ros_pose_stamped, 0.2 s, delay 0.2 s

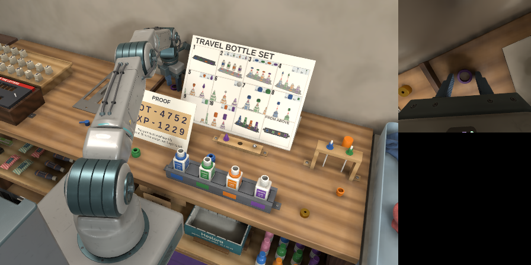R 760 215 15, 11 -3 -99, -32 -95 -1, 47. Base. Camera -251 -364 832, 66 31 -68, 42 -91 0
pose: {position: {x: 0.7600, y: 0.2153, z: 0.0154}, orientation: {x: 0.986, y: -0.160, z: 0.054, w: 0.006}}
gripper: {position: 0.0474}
base: {forward: 0.0000, left: 0.0000, turn_left: 0.000}

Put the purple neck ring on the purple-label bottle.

pose: {position: {x: 0.7596, y: 0.2148, z: 0.0283}, orientation: {x: 0.986, y: -0.160, z: 0.054, w: 0.006}}
gripper: {position: 0.0269}
